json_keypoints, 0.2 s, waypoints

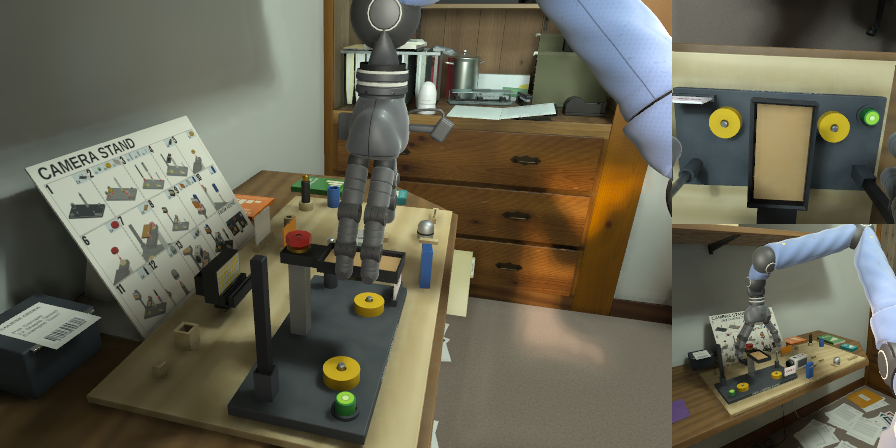R 548 -459 202, 2 0 -100, 77 64 1, 152, tips 0 -92 176, 15 90 178, -15 90 179. Base. Camera 913 -4 461, -51 -77 -39, -83 56 0
{"arm": {"points": [546.3, -459.3, 322.1, 481.9, -514.5, 201.2, 614.4, -404.4, 203.1], "thumb": [0.0, -91.5, 176.3], "index": [15.2, 90.2, 178.4], "middle": [-15.2, 90.0, 178.6]}, "base": [0.0, 0.0, 0.000]}

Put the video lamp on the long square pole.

{"arm": {"points": [545.6, -465.2, 326.5, 489.4, -517.3, 205.7, 605.3, -413.0, 207.4], "thumb": [0.0, -77.8, 176.4], "index": [15.2, 78.8, 177.4], "middle": [-15.2, 79.1, 177.6]}}
